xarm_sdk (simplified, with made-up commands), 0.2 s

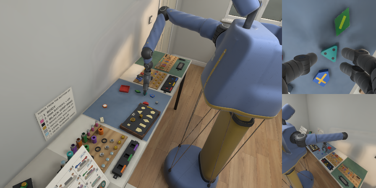R 575 -245 872, 1 0 -100, 2 -100 0, 43, tips 0 -33 177, 15 32 178, -15 32 178. Base. Camera 520 1071 1901, 5 -77 -63, -99 -13 7
arm.set_servo_cartesian([575.5, -244.9, 871.6, 180.0, -0.4, 1.0])
arm.set_gripper_position(239)
arm.move_thumb(0.0, -33.3, 176.8)
arm.move_index(15.2, 31.9, 178.2)
arm.move_middle(-15.2, 32.0, 178.3)
base.move(0.0, 0.0, 0.0)

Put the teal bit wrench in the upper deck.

arm.set_servo_cartesian([575.6, -244.0, 856.5, 180.0, -0.4, 1.0])
arm.move_thumb(0.0, -33.4, 176.8)
arm.move_index(15.2, 32.0, 178.2)
arm.move_middle(-15.2, 32.1, 178.2)
